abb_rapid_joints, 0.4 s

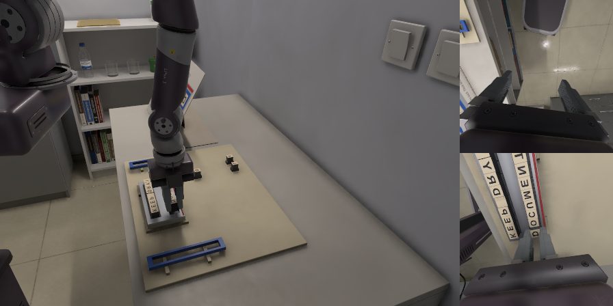R joints 93 35 60 96 1 -11 70, 48 -419 882, 0 1 -100, 27 -96 -1, 17. L joints -35 23 38 96 0 23 35, 350 -16 1031, 0 0 -100, 0 100 0, 94. Torso joints 872. Base. Camera -559 -495 1381, 86 -8 -51, -9 -100 2
T_ROB_R: MoveAbsJ [92.9,35.1,59.6,96.1,1.4,-10.6,70.0], vmax, fine, tool0;
T_ROB_R: g_MoveTo 17.1;
T_ROB_L: MoveAbsJ [-35.1,22.5,37.9,96.4,0.0,23.2,35.1], vmax, fine, tool0;
T_ROB_L: g_MoveTo 94.0;
Set_torso [872.3];
Set_base [0.0,0.0,0.0];

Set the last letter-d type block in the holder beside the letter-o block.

T_ROB_R: MoveAbsJ [92.9,37.0,59.8,94.4,1.1,-11.1,70.3], vmax, fine, tool0;
T_ROB_R: g_MoveTo 12.1;
